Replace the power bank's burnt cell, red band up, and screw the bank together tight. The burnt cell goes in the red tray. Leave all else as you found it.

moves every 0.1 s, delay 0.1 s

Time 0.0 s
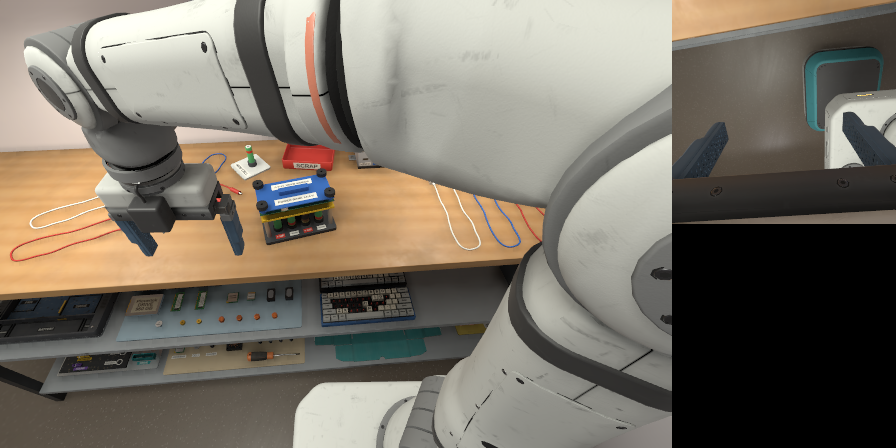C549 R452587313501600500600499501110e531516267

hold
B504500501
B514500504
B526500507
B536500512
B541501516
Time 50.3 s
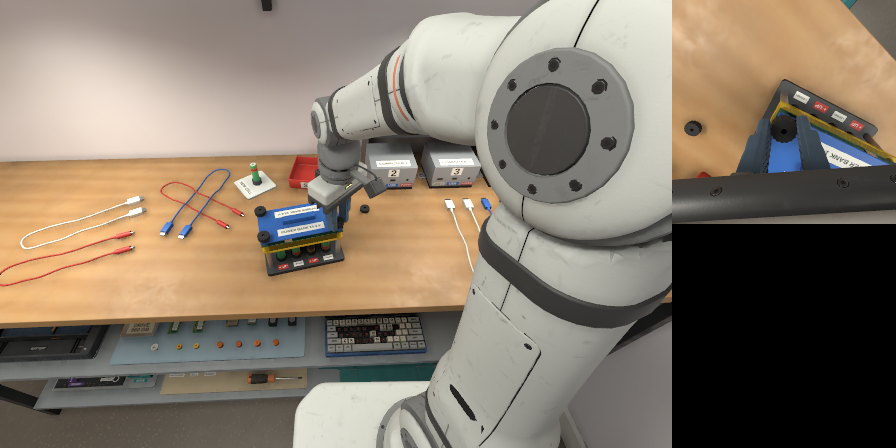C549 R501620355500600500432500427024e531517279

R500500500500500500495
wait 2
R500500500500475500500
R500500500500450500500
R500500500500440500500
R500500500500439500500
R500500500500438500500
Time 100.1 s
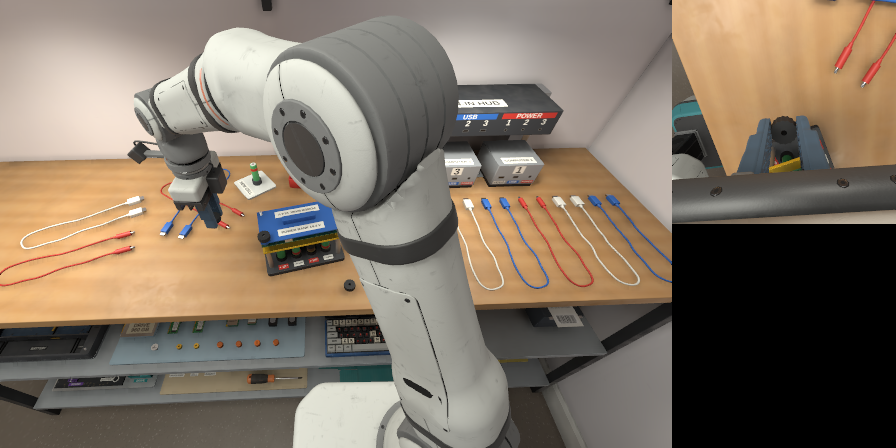C549 R439617354500600500514500599023e503527294

R494541498500548500500
R498546499500544500500
R500545500500539500500
R500539500500533501500
R500528500500520501500
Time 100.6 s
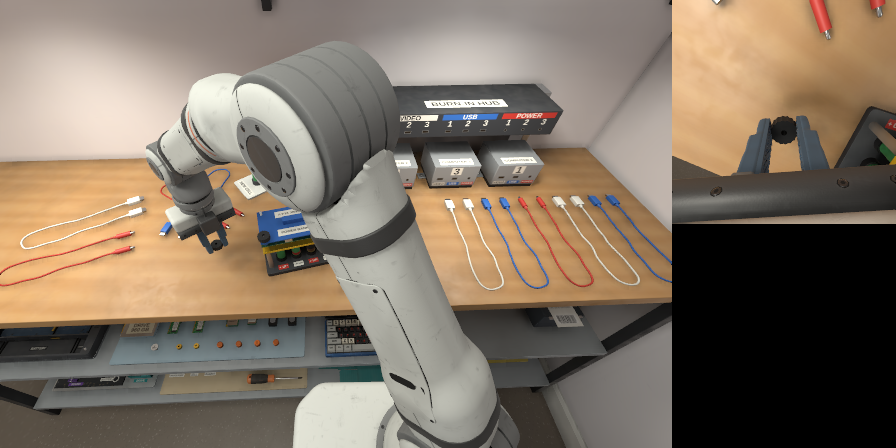C549 R436640352501600500586500551023e494533300

R501516500500509500500
R500507500
R500502500500501500515
hold
hold
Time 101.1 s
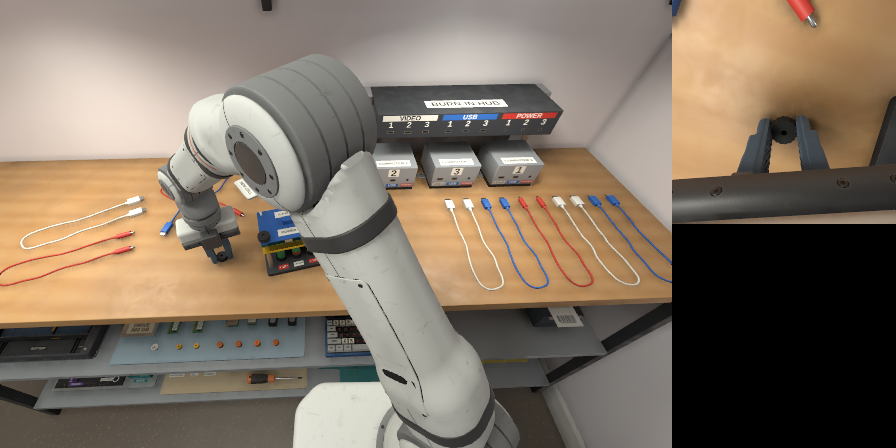C549 R436647352500600500592500539027e493535302

hold
hold
hold
R500488500500503500495
R500475500500508500500
R500461499500519500500
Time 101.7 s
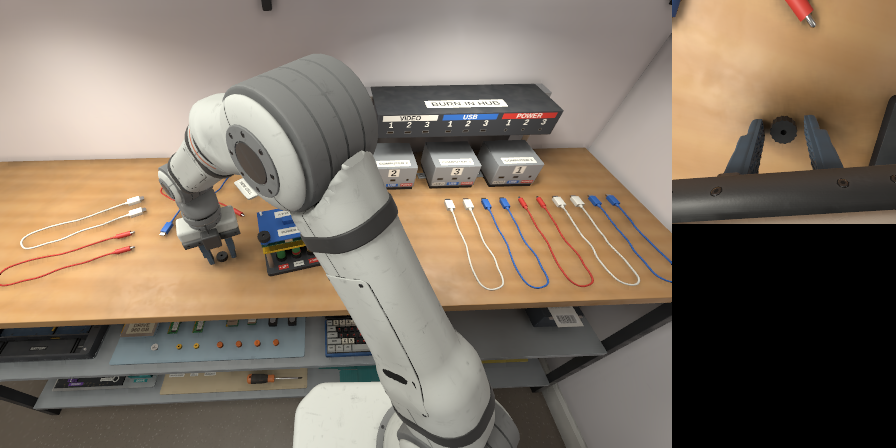C549 R436643352500600500593500536038e495533300

R501453499500531500500
R503449499500539500500
R507452498500544500500
R513463497500548500500
R520474496500551500500
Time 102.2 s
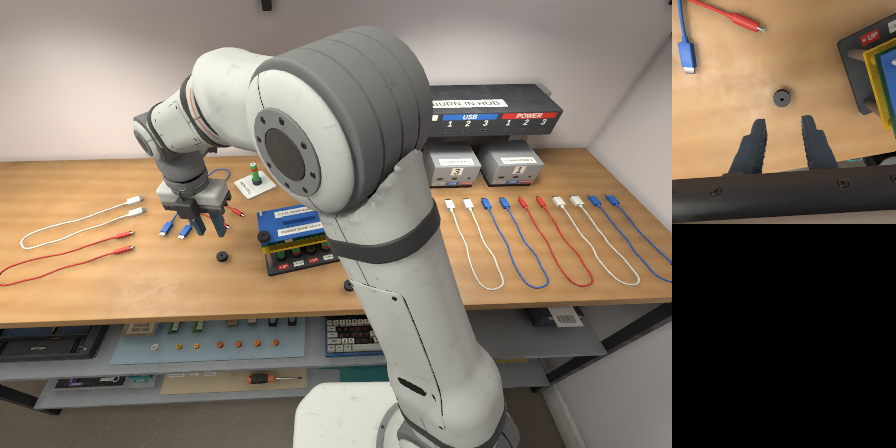C549 R437622352500600500598500481033e501528295

R525485494500552500500
R528493493500552501500
R530497492499552501500
R532499493499553500500
R532500493499553500500
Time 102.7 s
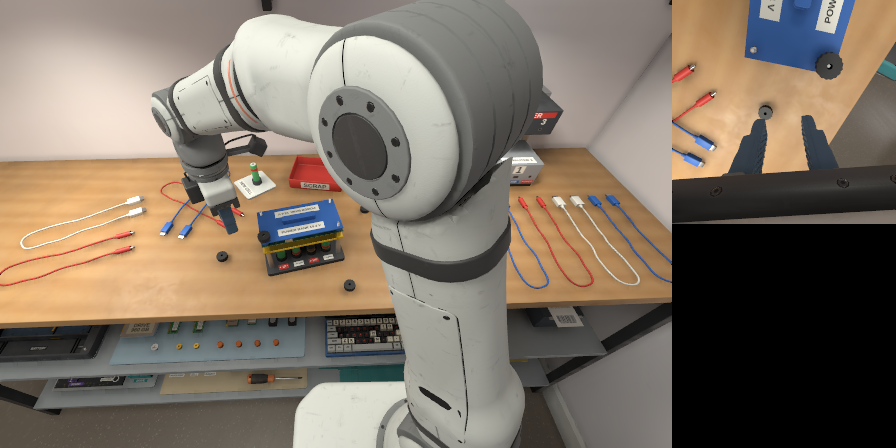C549 R450614349499600500543501410033e512522288

R530500493500550500500
R525499494500540500500
R517500496500529500500
R509500498500516499500
R503500499
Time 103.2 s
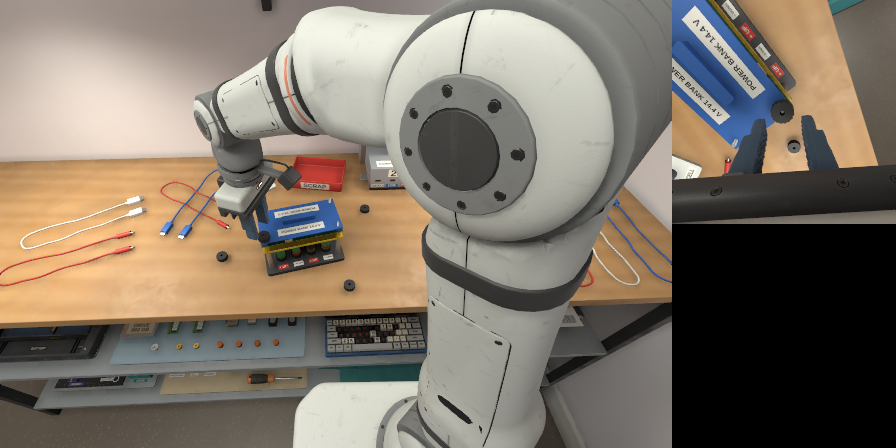C549 R464614346499600500465500406033e521519281

hold
hold
R500507500
R500514500
R500517500
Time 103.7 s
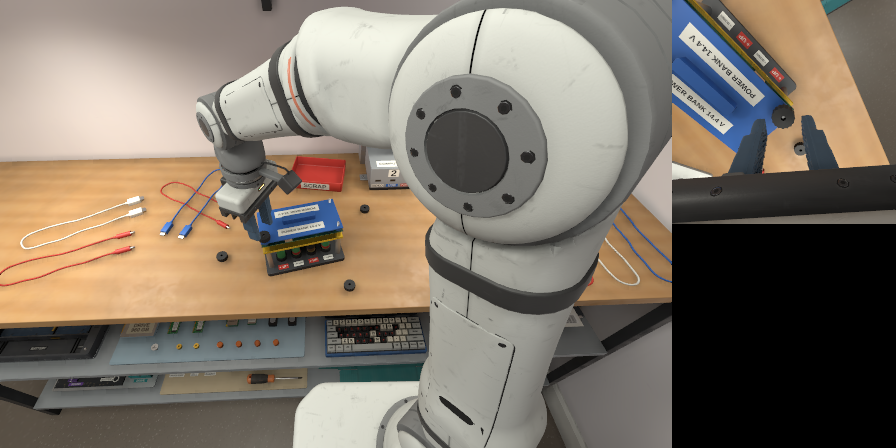C549 R465615345500600500461500408033e521519281

R500514500
R500509500
R500503500500500501481
R500500500
R500499500500500500500
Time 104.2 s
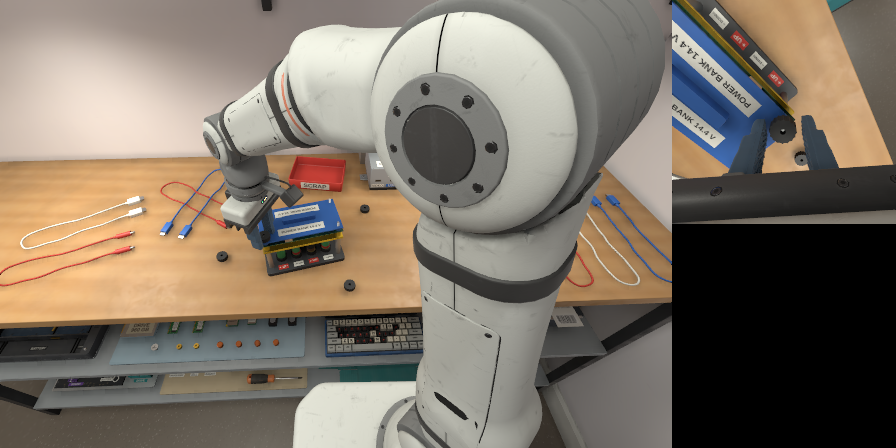C549 R465621345500600500461500408033e519519283

hold
R499500499500496500500
R499500499500476500500
R499500499500453500500
R499500499500440500500
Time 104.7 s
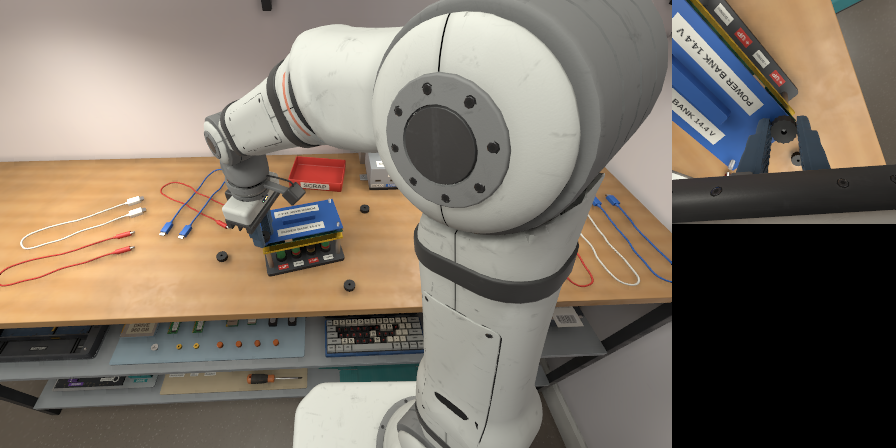C549 R465621345500600500483500401024e519519283

R499500499500438499500
R499500499501438499500
R499500499501438500500
R499500499500437500500
R499500499500437500500
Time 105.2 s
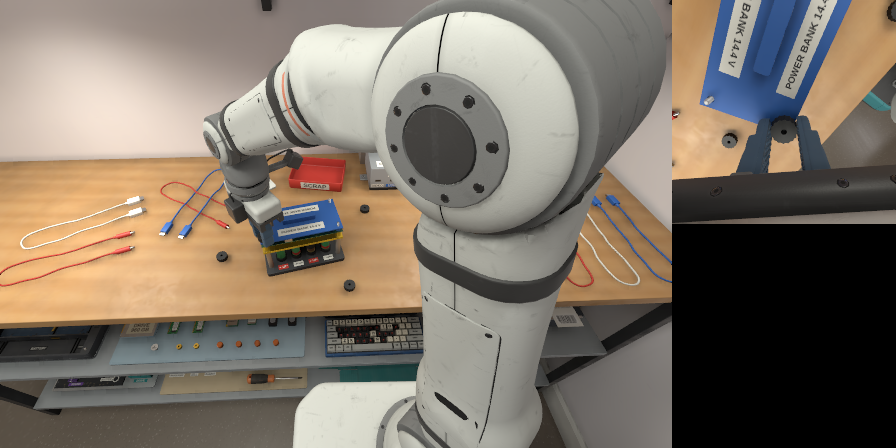C549 R465621345500600500581500441024e519520283

R499500499500438500500
R499500499500438500500
R499500500500438500500
R499500500501438500500
R499500500501438500500
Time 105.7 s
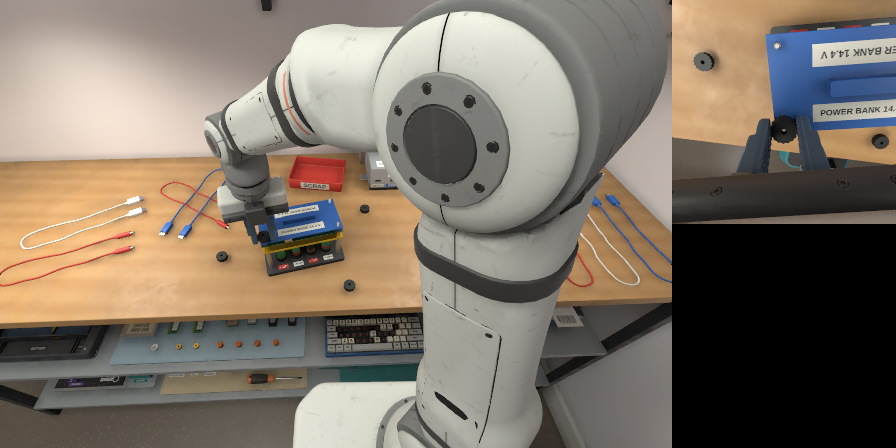C549 R465621345500600500593500537024e519520283

R499500499501438499500
R499500499501438499500
R499500499501438499500
R499500499500438500500
R499500499500438500500
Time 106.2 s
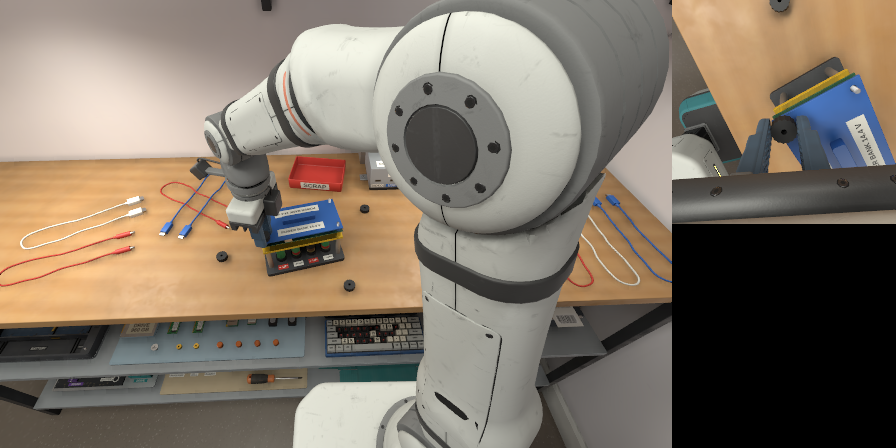C549 R465621345500600500496500600024e519519283

R499500499501438500500
R499500499501437500500
R499500499501437500500
R499500499501438500500
R499500499501438500500
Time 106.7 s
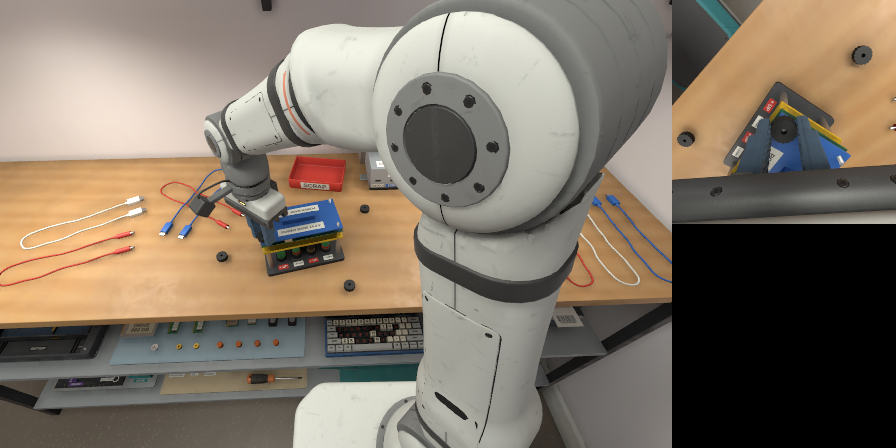C549 R465621345500600500408500539024e519519283

R499500499500442500510
R499500499500464500500
R499500499500492500500
R500499500500524500500
R500499500500548500500
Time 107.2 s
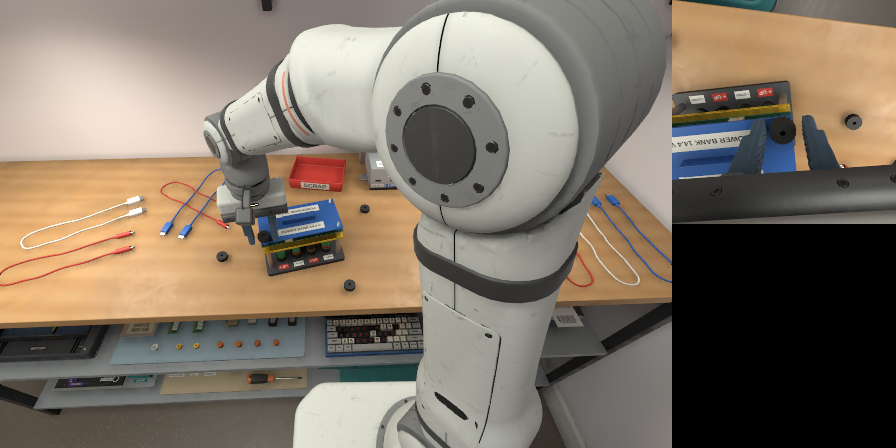C549 R465621345500600500402500482034e519519283

R500500500500558500500
R500500500500560500500
R500500500500561501500
R500500500500561501500
R500500500500561500500
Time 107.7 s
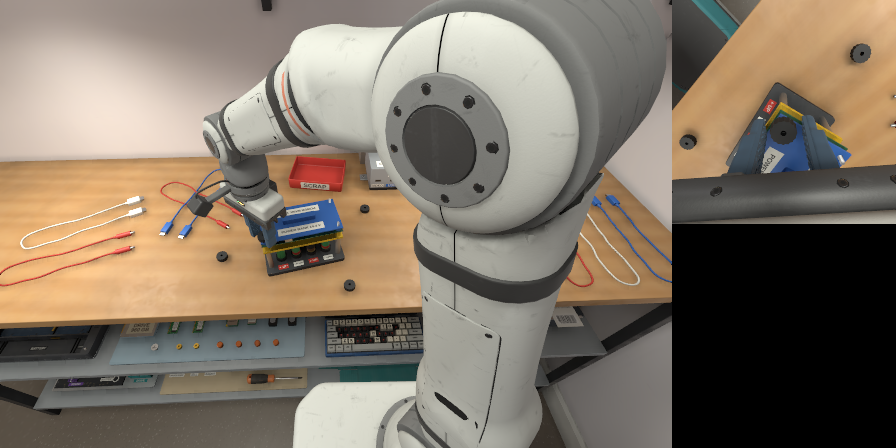C549 R465621345500600500428500570034e519519283

R500500500499561500500
R500500500499561500500
R500500500500561500500
R500500500500561500500
R500500500500560501500
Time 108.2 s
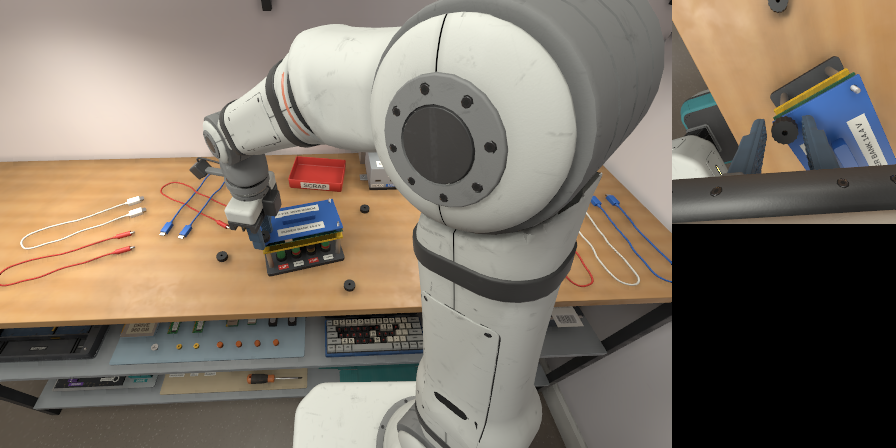C549 R465621345500600500531500595034e519520283

R500499500500560501500
R500499500500561501500
R500500500499561500500
R500500500499561500500
R500500500500561500500
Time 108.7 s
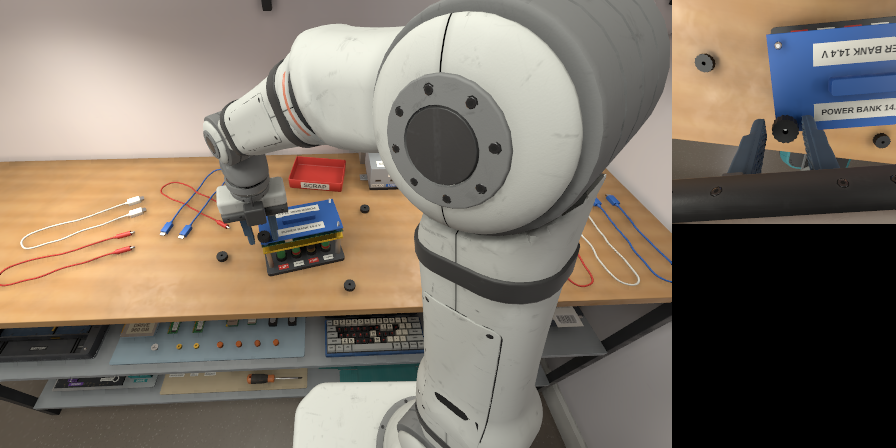C549 R465620345500600500599500515034e519520283

R500500499500561501500
R500500500500561501500
R500500500500561500500
R500500500500560500500
R500499500500560501500
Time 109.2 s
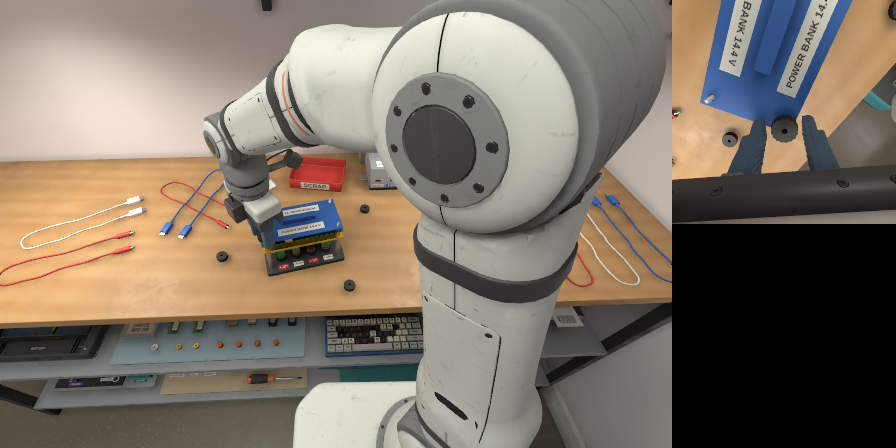C549 R465621345500600500557500418034e519519283

R500499500500561501500
R500500500500557500485
R500500500500538500500
R500500500500516500500
R501500500500504500500
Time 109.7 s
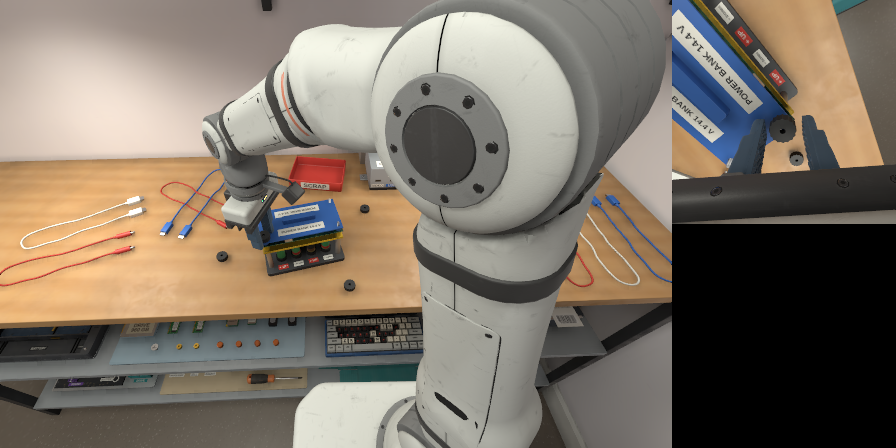C549 R465621345500600500464500407031e519519283

R500500499
hold
hold
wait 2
R500500499500475500500
R500500499500450500500
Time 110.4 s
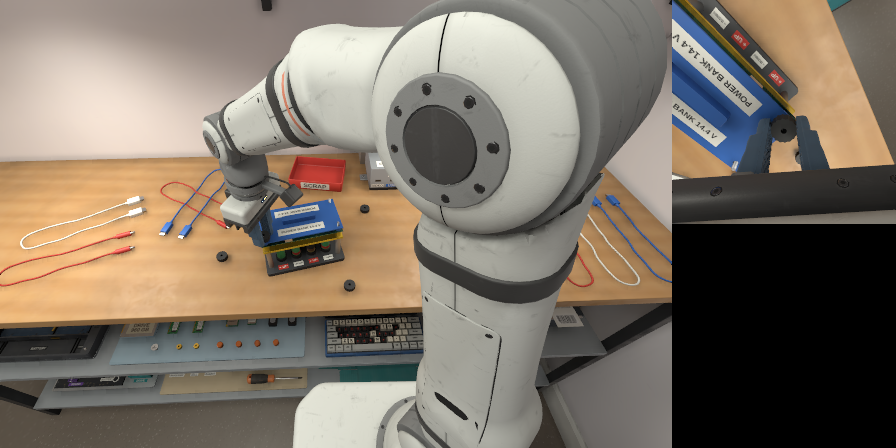C549 R465621345500600500464500407023e519519283

R500500500500439500500
R500500500500439499500
R500500500500439499500
R500500500500438499500
R500500501500438500500
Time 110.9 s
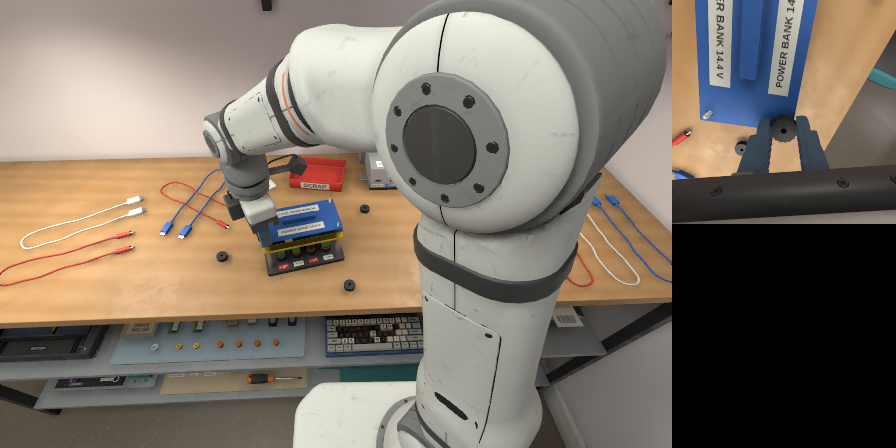C549 R465620345500600500557500418023e519520283

R500500501500438500500
R500500501501439500500
R499500501501439500500
R499500501501439500500
R499500501501438500500
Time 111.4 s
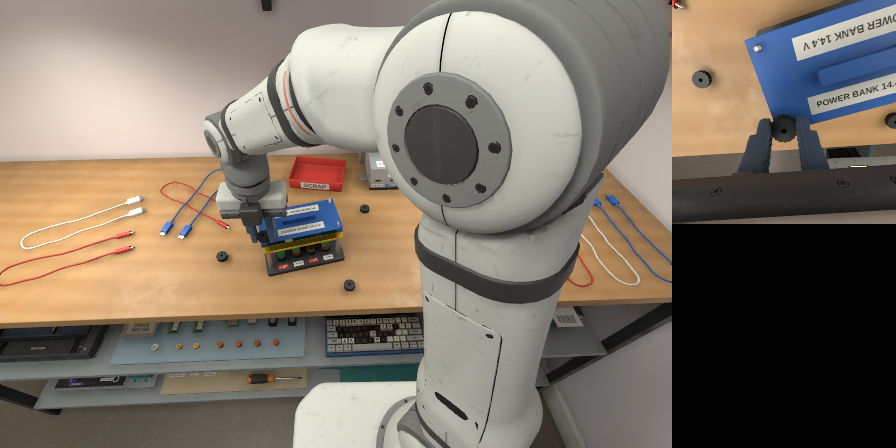C549 R465620345500600500596500527023e519519283

R499500501501438500500
R498500501501439500500
R498500501501439500500
R498500501501438500500
R498500500501438500500
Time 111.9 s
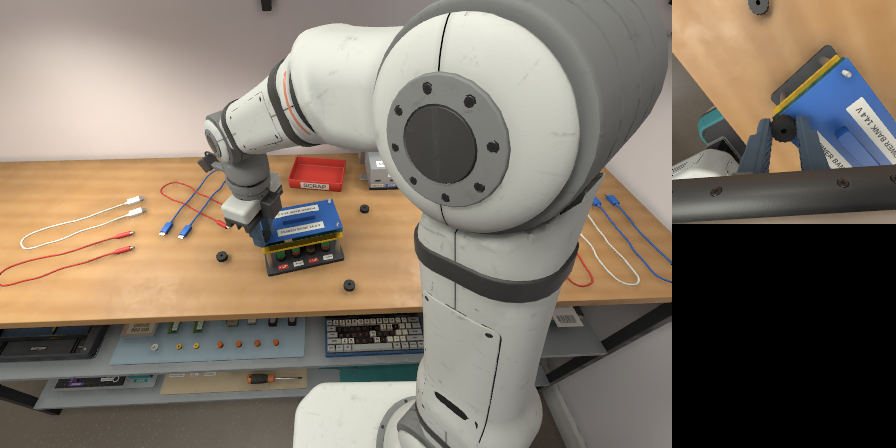C549 R465620345500600499528501596023e519520283

R498500500501439500500
R498500500501439500500
R498500500501438500500
R498500499501438500500
R498500499501439500500
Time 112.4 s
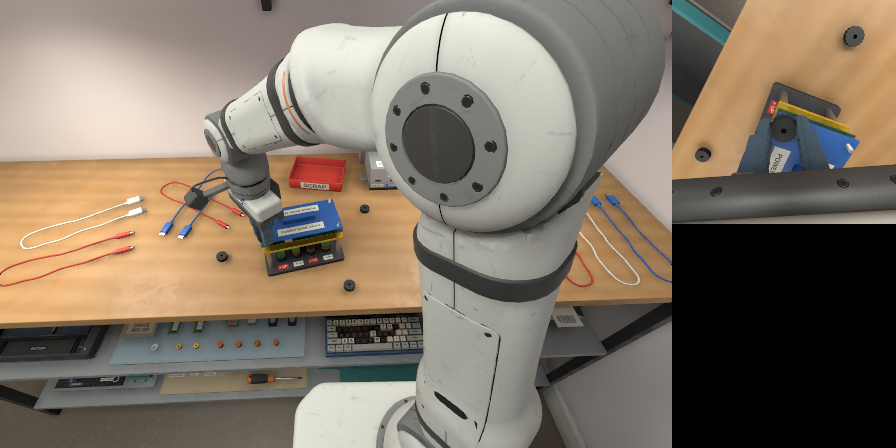C549 R465620346500600500419500558023e519520283

R498500499500439500500
R499500499500443500510
R499500499500464500500
R499500499500492500500
R500500499500524500500
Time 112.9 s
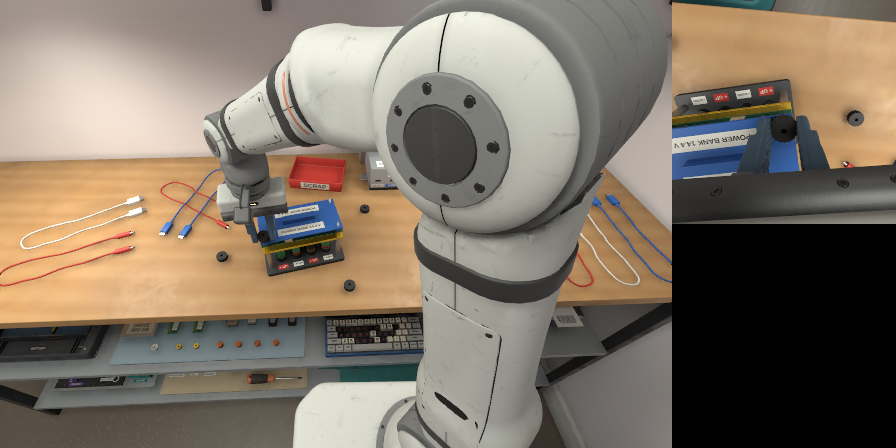C549 R465620346500600500403500477027e519519283

R500500500500548501500
R500500500500559501500
R500500500499561500500
R500500500499561500500
R500500500500561500500
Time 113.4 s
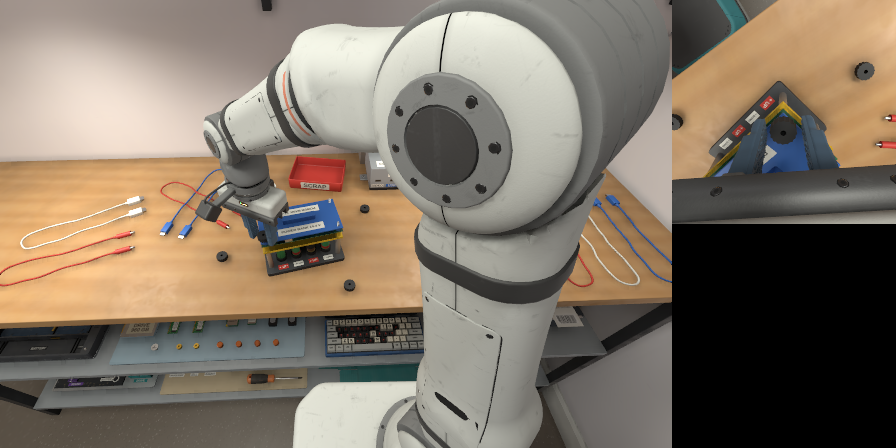C549 R465620345500600500415500552033e519519283

R500499500500561500500
R500499500500561500500
R500500500500561501500
R500500500500560501500
R500500500499560500500
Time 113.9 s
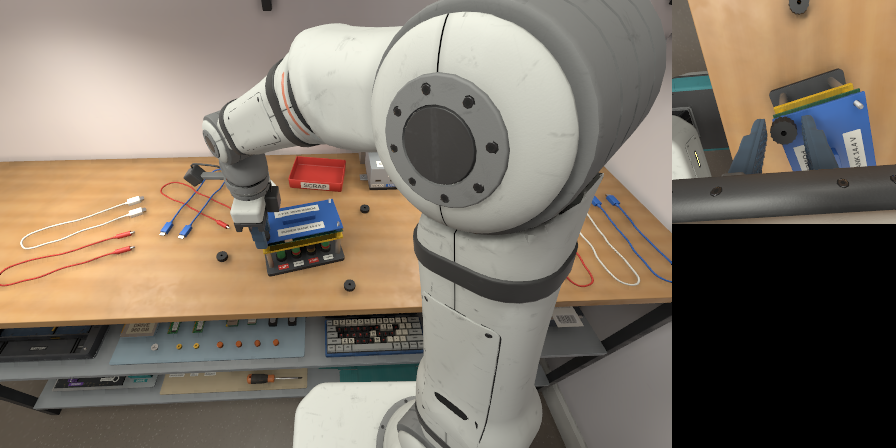C549 R465620345500600500509500600033e519519283

R500500500499561500500
R500500500500561500500
R501499499500561501500
R500500500500561501500
R500500500500561500500
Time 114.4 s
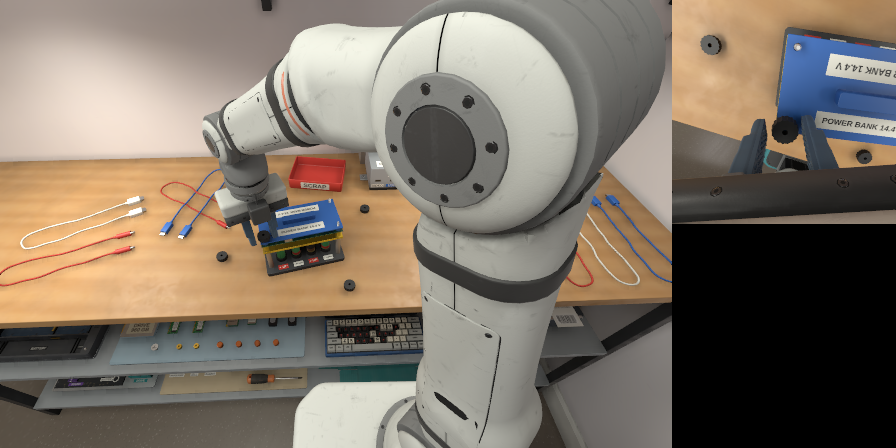C549 R465620345500600500593500537033e519519283

R500500500500561500500
R500500500500561501500
R500500500500560501500
R500500500499560501500
R500500500499561500500
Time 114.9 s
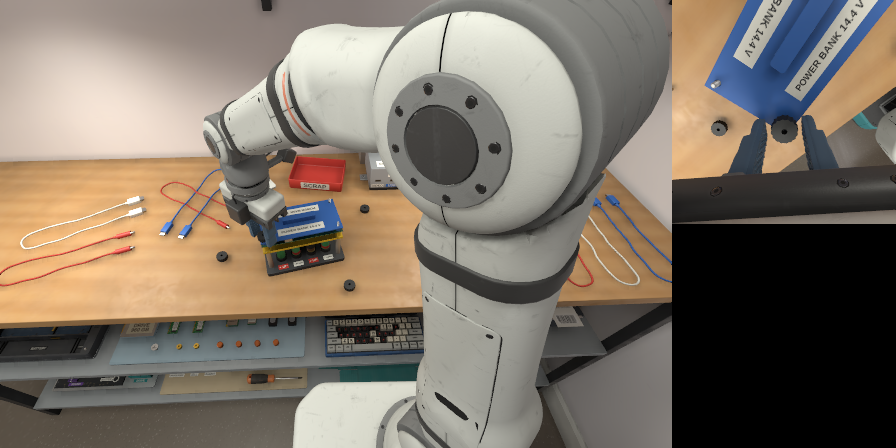C549 R465620345500600500574500433033e519519283

R500499500500561500500
R500499500500561500500
R500500500500557501486
R500500500500538501500
R500500500500516500500
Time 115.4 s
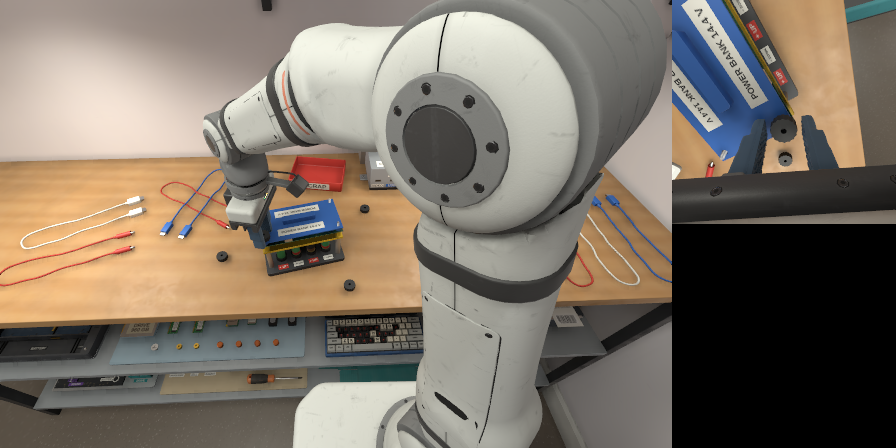C549 R465620346500600500468500405033e519519283

R500500500500504500500
hold
hold
R500500500500500500494
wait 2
R500500500500475500500
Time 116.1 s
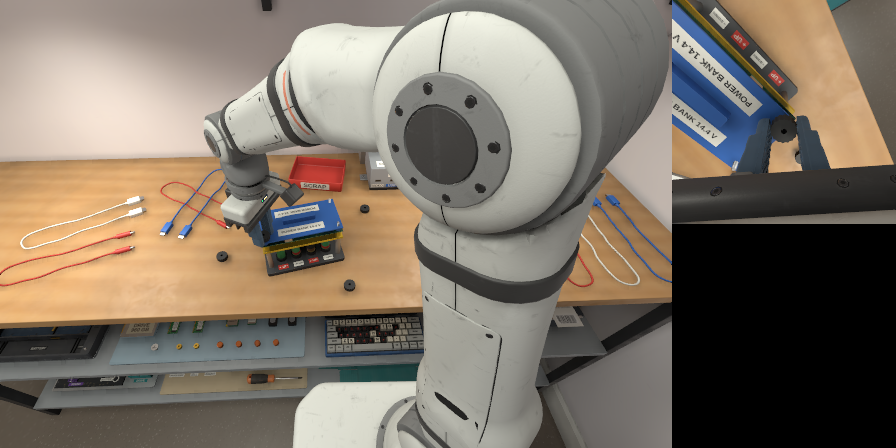C549 R465620346500600500461500408024e519519283

R500500500500450499500
R500500500500439499500
R500500500500439500500
R500500500500439500500
R500500500501439500500
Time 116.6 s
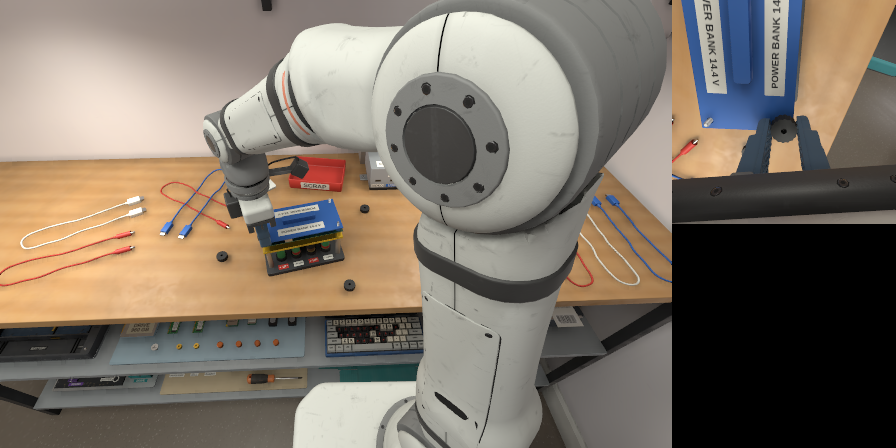C549 R465620345500600500558500418024e519520283

R500500500501438500500
R500500501501438500500
R499500501500439500500
R499500501500439499500
R499500501501438499500
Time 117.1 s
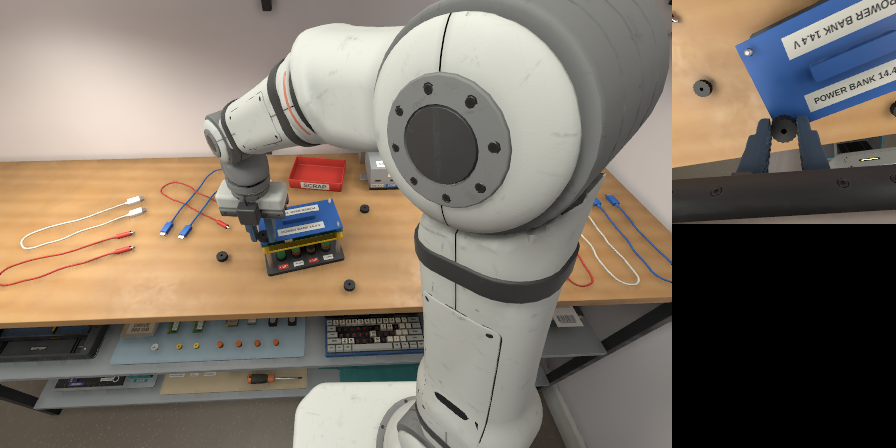C549 R465620345500600500600500505024e519519283

R499500501501438500500
R499500501501439500500
R499500501501439500500
R498500500501438500500
R498500500501438500500
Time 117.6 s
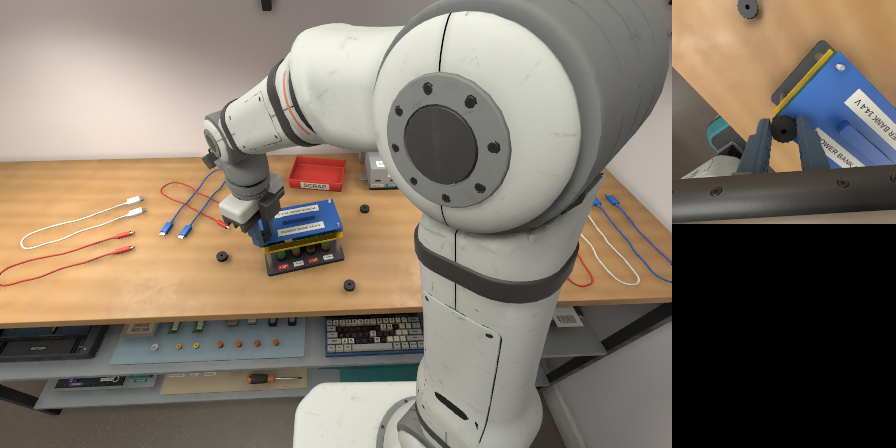C549 R465620345500600500528500596023e519519283

R498500500500439500500
R498500500500439500500
R498500500500438500500
R498500500501438500500
R499500500501439500500
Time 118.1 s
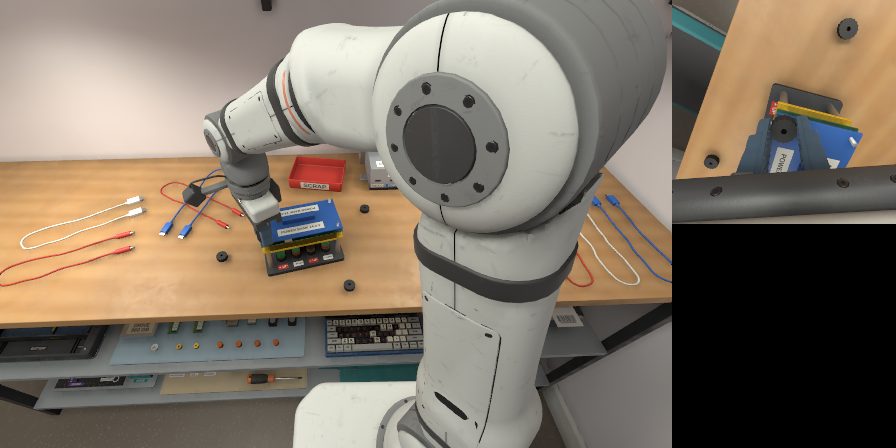C549 R465620346500600500426500567023e519519283

R499500499500439500500
R499500499500438500500
R499500499500443500510
R499500499500465500500
R499500500500492500500
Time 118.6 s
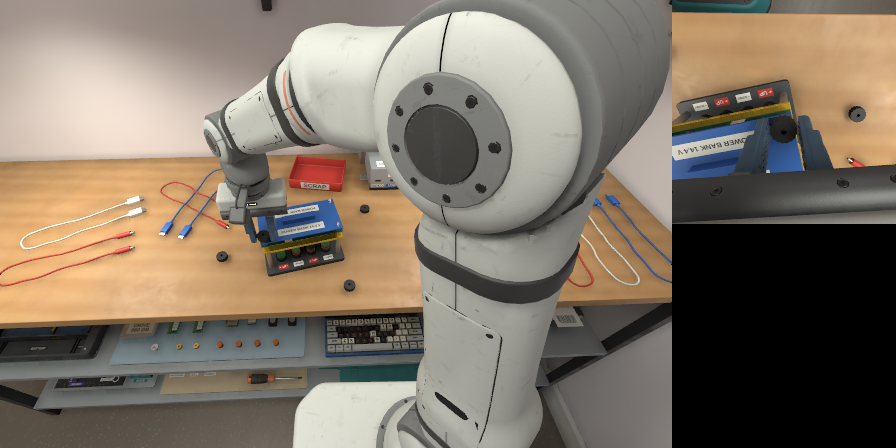C549 R465620345500600500402500480031e519519283

R500500500500524500500
R500500500500548500500
R500499500500559500500
R500499500500561500500
R500500500500561500500
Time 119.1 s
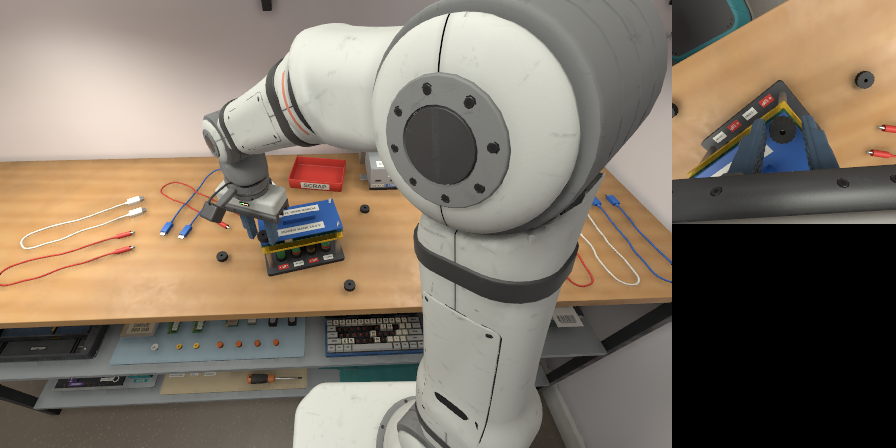C549 R465620346500600500409500543033e519519283

R500500500500561501500
R500500500500561501500
R501500500499561501500
R500500500499560500500
R500500500499560500500
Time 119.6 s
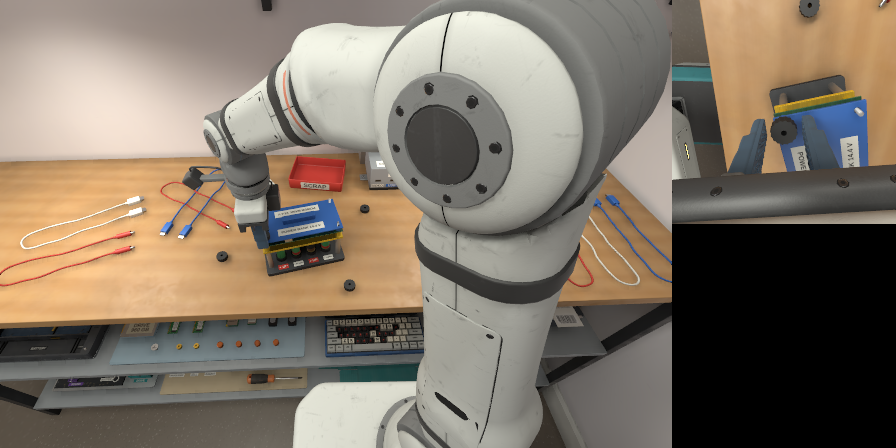C549 R465620346500600500498500600033e519519283

R500500500500561500500
R501500500500561500500
R500500500500561500500
R500500500500561501500
R500500499500561501500
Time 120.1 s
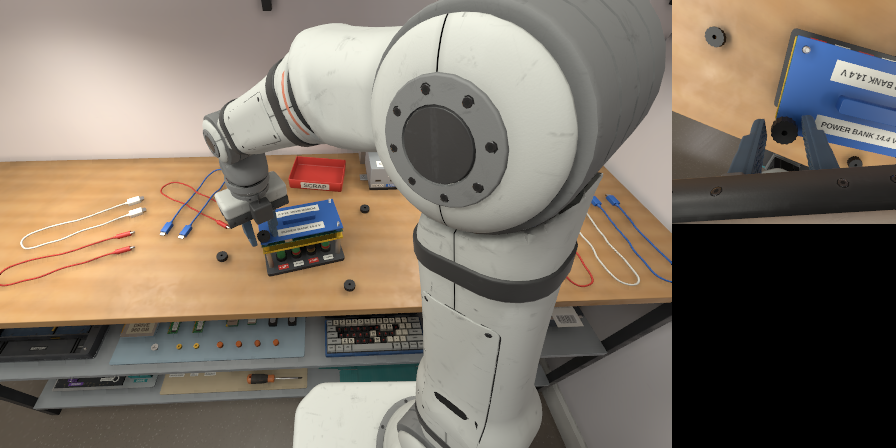C549 R465620346500600500589500546033e519520283

R500499499500561501500
R499499500499560500500
R500500500499560500500
R500500500500561500500
R500500500500561501500
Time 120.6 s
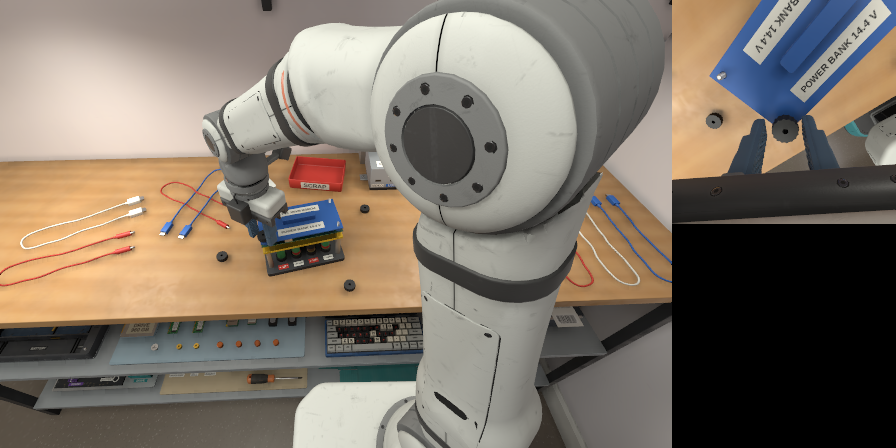C549 R465620345500600500574500433033e519520283

R500500500500561501500
R501500500500561500500
R500499500500561500500
R500499500500557501485
R500500500500537501500
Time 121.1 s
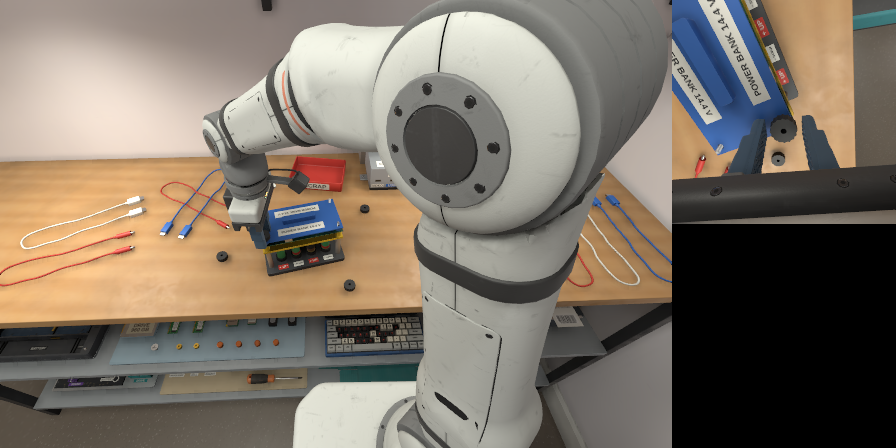C549 R465620346500600500475500403033e520519283

R500500500500516500500
hold
R500500500500501500500
hold
hold
hold
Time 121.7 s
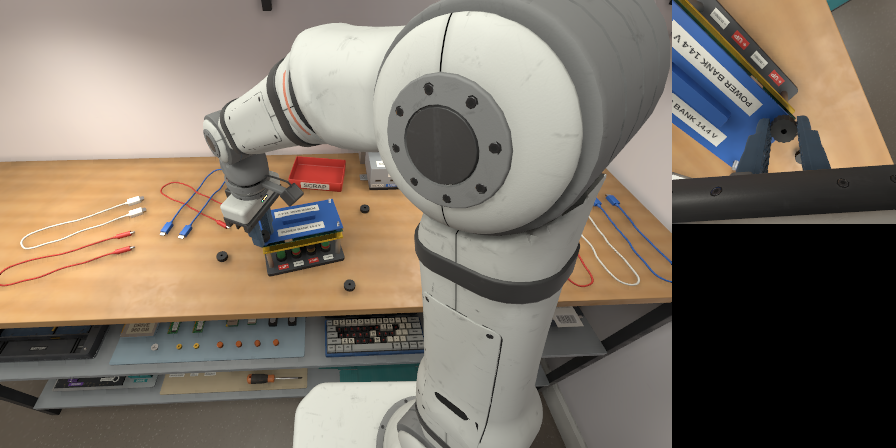C549 R465620346500600500461500408024e519519283

hold
R500500500500475500500
R500500500500450500500
R500500500500439499500
R500500500500439499500
R500500500500439500500
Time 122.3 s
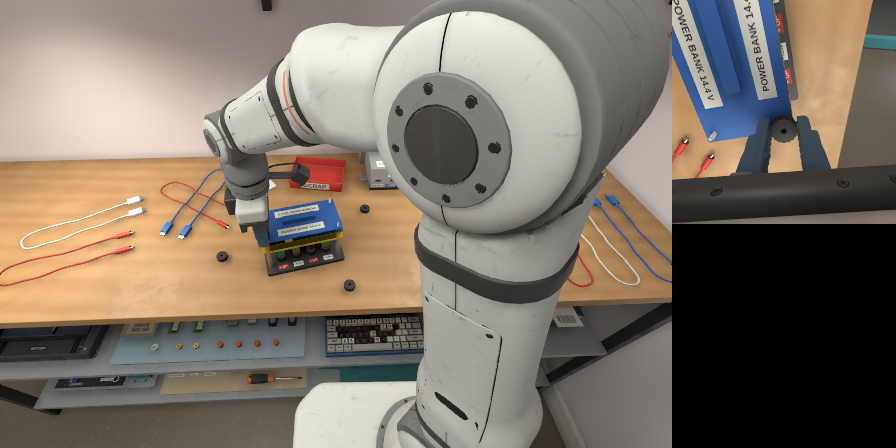C549 R465620345500600500538500408024e519519283

R500500500500439500500
R500500500501438500500
R500500500501438500500
R499500501501439500500
R499500501500439499500
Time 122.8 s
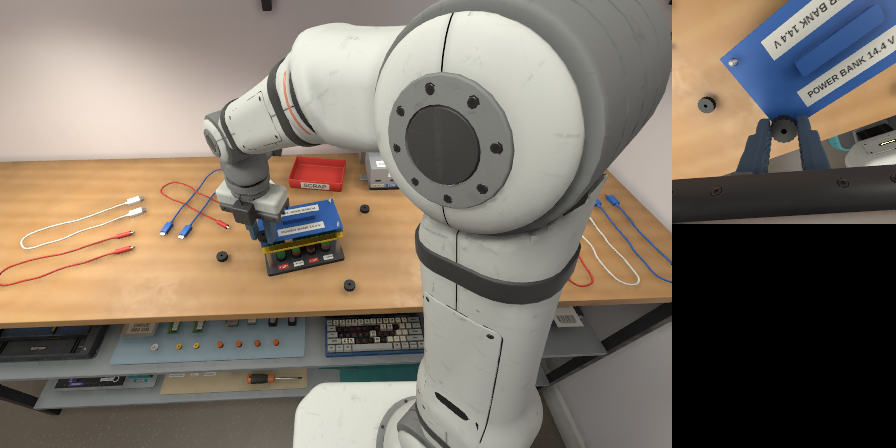C549 R465620345500600500599500483024e519519283

R499500501501438499500
R499500501501438500500
R499500501501439500500
R499500500500439500500
R499500500500438500500
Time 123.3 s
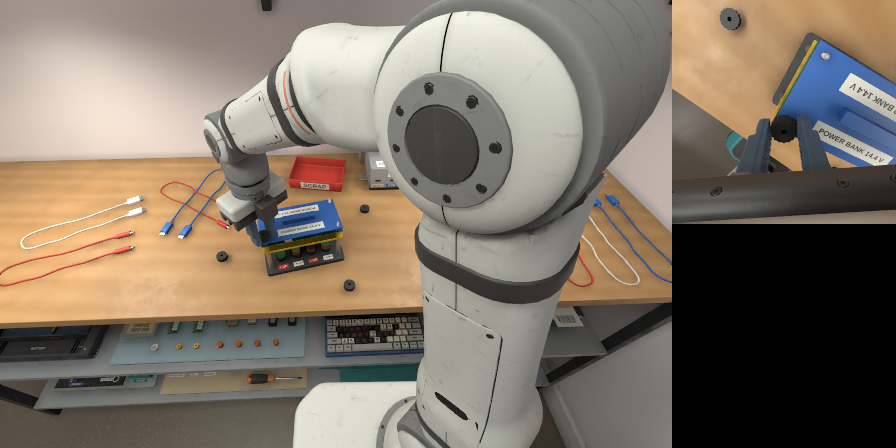C549 R465620345500600500549500587024e519519283

R498500500501438500500
R498500500501439500500
R498500500501439500500
R498500500501439500500
R498500500501438500500
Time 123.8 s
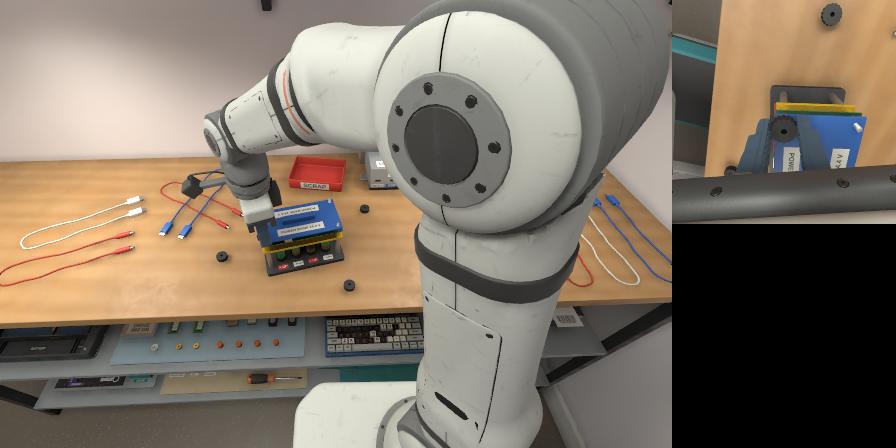C549 R465620346500600500452500588024e519519283

R499500500500438500500
R499500499500438500500
R499500499501439500500
R499500499500443500510
R499500499500465500509
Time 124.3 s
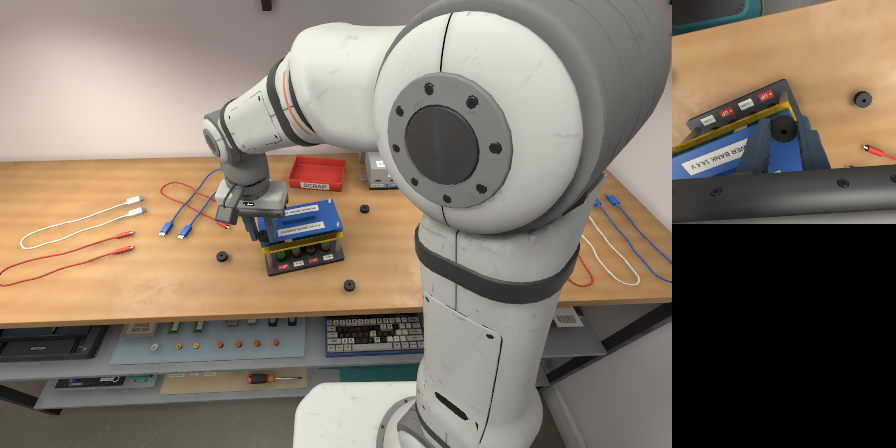C549 R465620346500600500400500496024e519519283

R499500499500492500500
R500500500500524500500
R500500500500548500500
R500500500500559501500
R500499500500561501500
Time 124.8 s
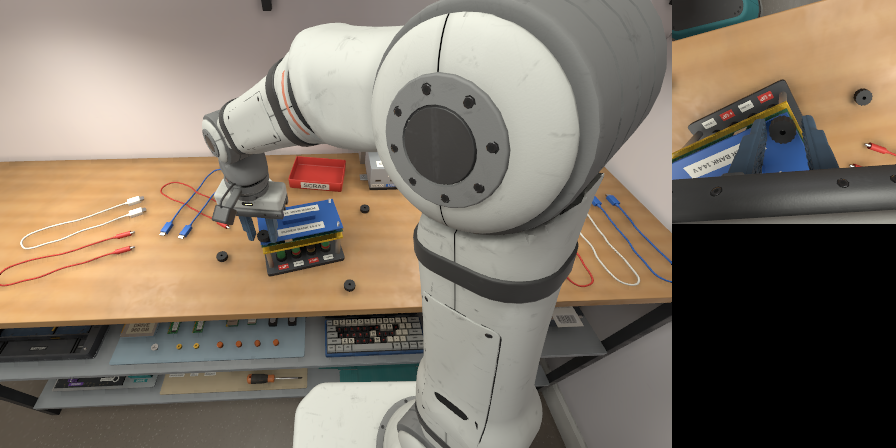C549 R465620345500600500402500521033e519519283

R500499500500561500500
R500500500499561500500
R500500500499561500500
R501500500500561500500
R500500500500560500500
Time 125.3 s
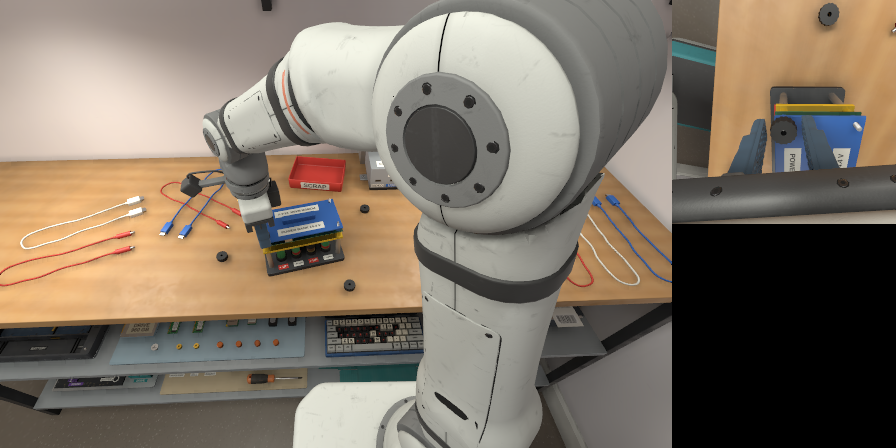C549 R465620346500600500476500597033e519519283

R500500500500560501500
R500500500500561501500
R500500500500561500500
R500500500499561500500
R500500500499561501500
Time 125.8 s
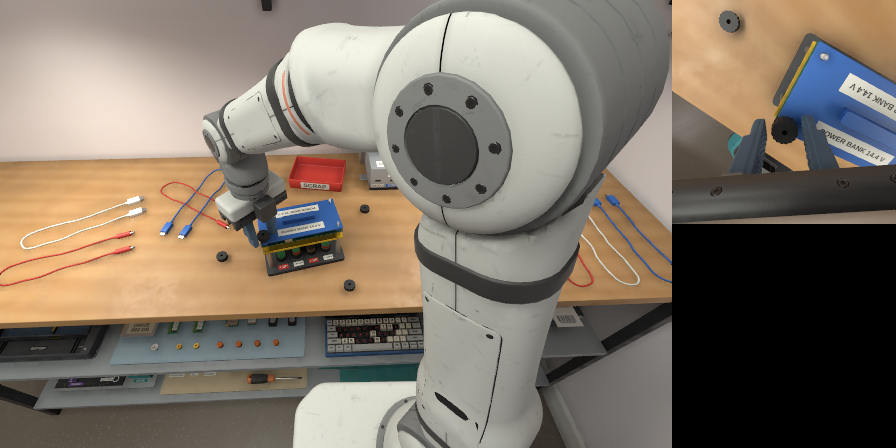C549 R465620346500600500576500565033e519519283

R500500500500561501500
R500499499500561500500
R500500500500561500500
R500500500500560500500
R500500500500560501500
